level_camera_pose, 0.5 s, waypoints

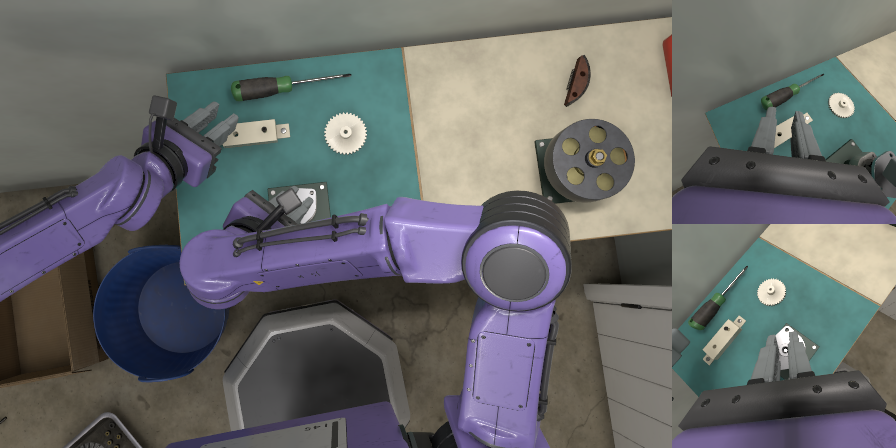R -63 820 108, 38 79 49, 80 -1 -61, 17. L -178 820 234, 42 65 64, 84 -1 -54, 24. Camera 930, -1 100 9, 100 1 0
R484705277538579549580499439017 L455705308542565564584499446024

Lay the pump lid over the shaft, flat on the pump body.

R484711277538579548579500439000 L455705308541564565584501446024
